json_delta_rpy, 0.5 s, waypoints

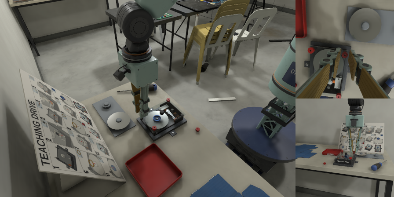R 949 -226 854, 0 0 -100, 0 -100 0, 23. Base. Camera 1180 197 1360, -39 -62 -68, -84 55 -3

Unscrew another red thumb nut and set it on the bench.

{"arm": {"position": {"x": 0.1, "y": -0.1, "z": 0.0}, "rotation": {"roll": 0.0, "pitch": 0.0, "yaw": 0.3}, "grip": 0.05}, "base": {"forward": -0.1, "left": 0.1, "turn_left": 0.0}}
